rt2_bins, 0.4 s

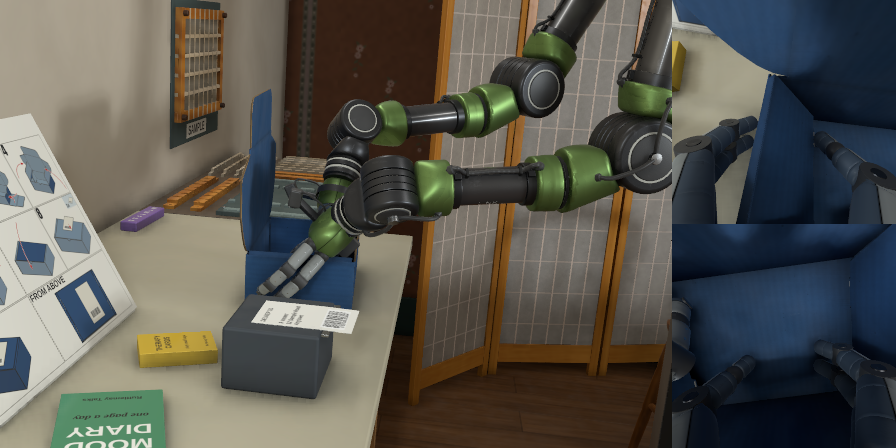R 559 143 821, 15 -1 -99, 5 -100 2, 64, tips 0 -41 146, 12 40 146, -12 40 147. L 608 275 832, 68 9 -73, 13 -99 -1, 63, tips 0 42 145, 12 -37 147, -12 -40 147. Base. Camera 377 1386 1209, 13 -96 -24, -99 -14 6

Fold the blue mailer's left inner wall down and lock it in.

0 128 128 129 128 128 128 109 128 128 128 128 128 128 128 128 128 123 123 132 126 157 125 132 128 128 128 128 133 128 128 128 128 128 128 128
